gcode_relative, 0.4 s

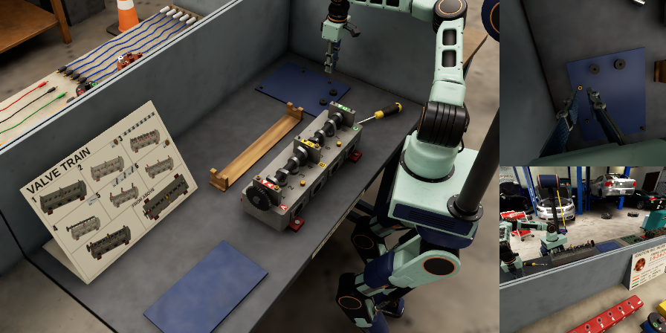R 407 -427 90, 0 2 -100, 22 98 2, 21. Base. Camera 159 1109 1140, 24 -65 -72, -94 -34 0

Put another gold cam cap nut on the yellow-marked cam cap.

G91 G1 X-0.5 Y-4.8 Z-29.8 A-0.4 B-0.2 C1.3 S21.4
